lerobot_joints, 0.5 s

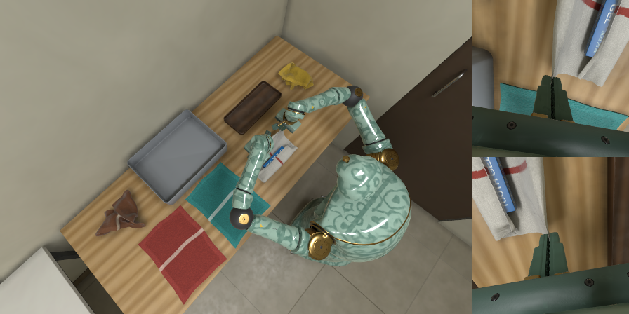R joints 131 25 -87 94 -122 119 -62, 595 -89 124, 15 0 -99, 99 2 15, 2. L joints 132 30 -88 96 -122 120 -64, 593 123 123, 14 2 -99, -99 0 -14, 2. Torso joints 91. Base. Camera 379 428 1180, 25 -22 -94, -72 -70 -2
{"right_j1.pos": 130.9, "right_j2.pos": 24.9, "right_j3.pos": -86.6, "right_j4.pos": 93.6, "right_j5.pos": -121.9, "right_j6.pos": 119.1, "right_j7.pos": -62.1, "right_grip.pos": 2, "left_j1.pos": 131.6, "left_j2.pos": 29.8, "left_j3.pos": -87.8, "left_j4.pos": 96.3, "left_j5.pos": -122.0, "left_j6.pos": 120.1, "left_j7.pos": -63.6, "left_grip.pos": 2, "t1.pos": 91.0, "forward.pos": 0.0, "left.pos": 0.0, "turn_left.pos": 0.0}

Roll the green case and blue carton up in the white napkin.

{"right_j1.pos": 132.2, "right_j2.pos": 29.0, "right_j3.pos": -82.5, "right_j4.pos": 109.9, "right_j5.pos": -122.4, "right_j6.pos": 121.0, "right_j7.pos": -50.8, "right_grip.pos": 2, "left_j1.pos": 133.1, "left_j2.pos": 34.4, "left_j3.pos": -83.9, "left_j4.pos": 112.5, "left_j5.pos": -122.1, "left_j6.pos": 121.9, "left_j7.pos": -52.7, "left_grip.pos": 2, "t1.pos": 90.5, "forward.pos": 0.0, "left.pos": 0.0, "turn_left.pos": 0.0}
